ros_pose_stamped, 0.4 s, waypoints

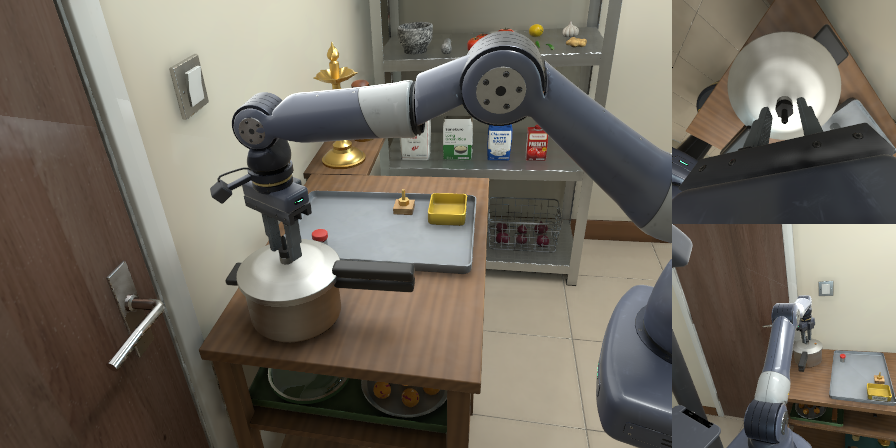R 667 167 995, 0 -1 -100, 97 -22 0, 38. Base. Camera 167 746 1486, 48 -71 -52, -86 -51 -10
pose: {position: {x: 0.6667, y: 0.1670, z: 0.9952}, orientation: {x: 0.782, y: 0.623, z: -0.002, w: 0.002}}
gripper: {position: 0.0384}
base: {forward: 0.0000, left: 0.0000, turn_left: 0.000}

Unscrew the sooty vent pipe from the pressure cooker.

pose: {position: {x: 0.6674, y: 0.1665, z: 0.9952}, orientation: {x: 0.782, y: 0.623, z: 0.001, w: 0.003}}
gripper: {position: 0.0004}
base: {forward: 0.0001, left: -0.0001, turn_left: 0.000}
